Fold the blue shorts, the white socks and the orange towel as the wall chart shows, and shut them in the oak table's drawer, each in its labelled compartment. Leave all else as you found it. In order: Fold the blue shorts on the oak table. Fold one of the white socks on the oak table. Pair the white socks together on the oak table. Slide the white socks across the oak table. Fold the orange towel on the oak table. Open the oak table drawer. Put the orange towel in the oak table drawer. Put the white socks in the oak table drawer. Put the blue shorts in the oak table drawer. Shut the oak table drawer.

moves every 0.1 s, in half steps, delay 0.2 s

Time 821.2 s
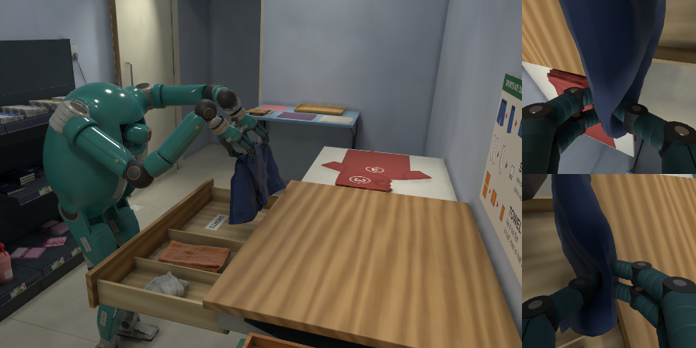C519 R491612606558576530578460451003t500488644i512509644m488508644e404617577 L502611645556579524421542545004t500510643i512488645m488489645e452571704

R515520496 L515520496
R519514493 L520516494
R519514493 L520516494
R519514493 L519514493
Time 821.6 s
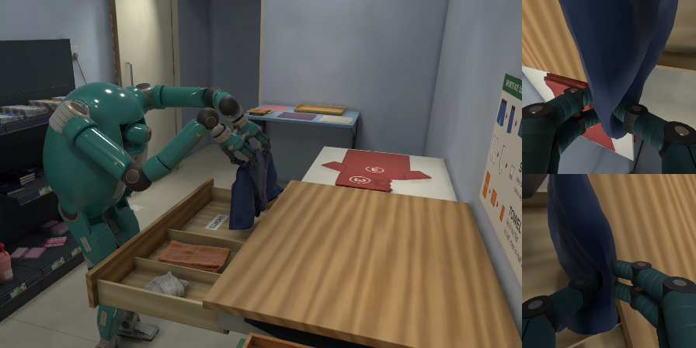C519 R493618606558576530578460452003t500488644i512509644m488508644e402621577 L504617644556579524421542545004t500510643i512488645m488489645e452575704

R520516496 L520514496
R518514495 L520514496
R519516493 L519516493
R521512492 L519512491
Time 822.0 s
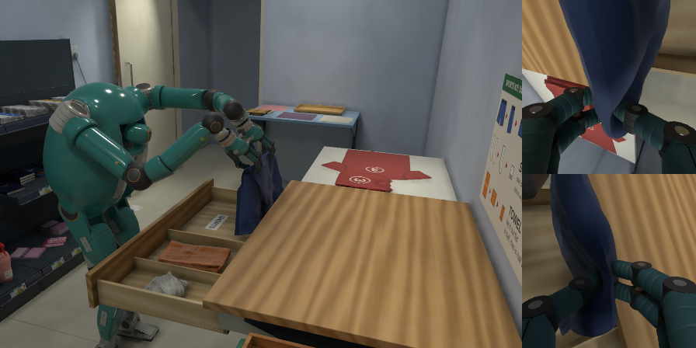C519 R497621605558576530578460452003t500488644i512509644m488508644e403620578 L509621643556579524421542545004t500510643i512488645m488489645e451576701

R520510494 L521508492
R520508494 L523506493
R522508495 L522508495
R523508493 L521508492
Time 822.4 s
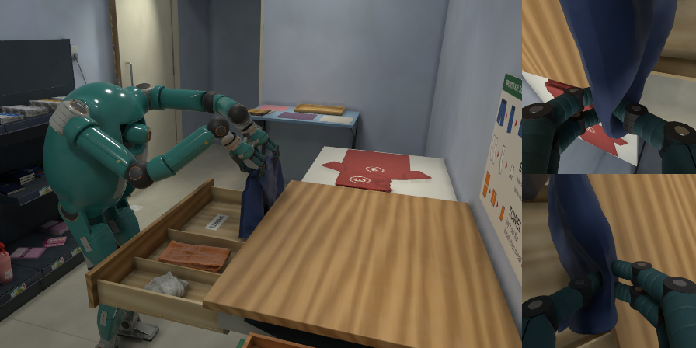C519 R501624603558576530578460452003t500488644i512509644m488508644e404618578 L513624641556580524421542545004t500510643i512488645m488489645e450578697

R520508494 L520508494
R511510496 L511510496
R500514500 L500514500
R495516502 L495516502
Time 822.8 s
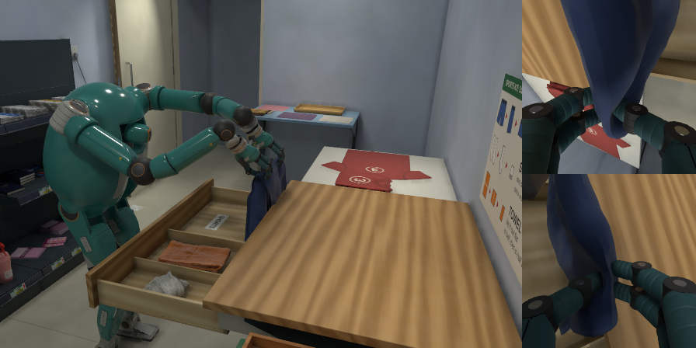C519 R506626602558576530578460452003t500488644i512509644m488508644e406616580 L517626640556580524421542545004t500510643i512488645m488489645e449579693

R495514502 L495514502
L497510501
hold
hold
